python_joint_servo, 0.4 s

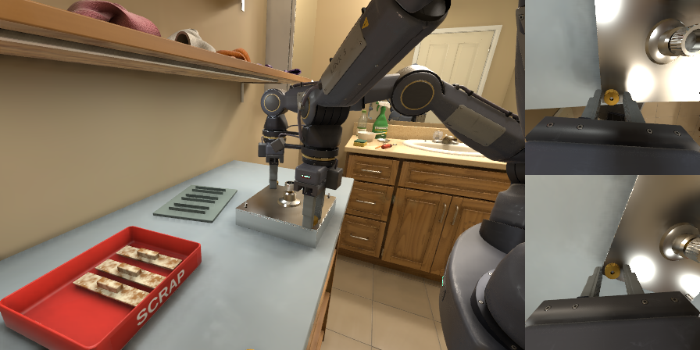R joints -37 75 -32 33 13 83 161, 610 73 58, 0 -1 -100, -67 74 -1, 36. L joints 10 24 24 112 -35 56 -136, 411 181 59, 0 -1 -100, 16 -99 1, 36. Torso joints 461. Base. Camera 185 593 301, 63 -71 -31, -74 -68 3
right.servo_j([-0.644, 1.317, -0.564, 0.583, 0.222, 1.455, 2.804])
right.gripper.move(0.036)
left.servo_j([0.173, 0.410, 0.411, 1.952, -0.614, 0.979, -2.374])
left.gripper.move(0.036)
torso.move(0.461)
base.move(0.000, 0.000, 0.000)

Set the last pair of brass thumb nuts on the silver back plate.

right.servo_j([-0.662, 1.251, -0.544, 0.632, 0.198, 1.470, 2.652])
left.servo_j([0.183, 0.335, 0.407, 1.935, -0.551, 1.039, -2.322])
